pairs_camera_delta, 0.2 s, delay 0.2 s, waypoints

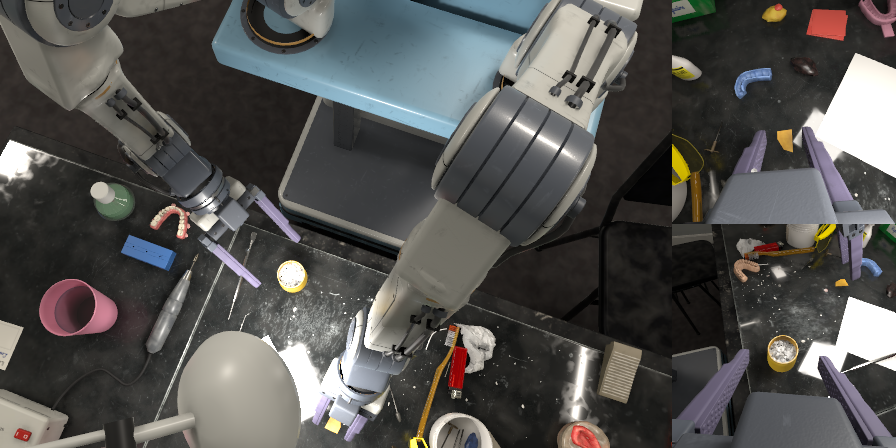R -97 50 813, 53 62 57, -65 74 -20, 80. L -2 294 779, -22 66 72, -90 -43 12, 41. Camera 877, 0 -26 -96

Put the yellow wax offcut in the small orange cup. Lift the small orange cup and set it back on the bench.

R: position x=+20 y=+25 z=+35 rotation rx=+0.6 ry=-0.3 rz=+0.6 grip=-6 | L: position x=-4 y=+15 z=+25 rotation rx=+0.1 ry=+0.1 rz=+2.2 grip=-4
